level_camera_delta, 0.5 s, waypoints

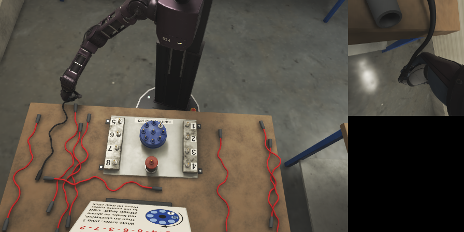R -458 1323 741, 25 89 38, -82 41 -40, 10, tips 13 28 106, 19 51 108, 3 50 108, -8 34 55, -18 32 50. Base. Camera 2069, 7 90 44, 100 -8 0

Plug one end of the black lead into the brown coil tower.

R500454500489498500490t500527489i499488496m501487494r500500499l500500500 B500500500
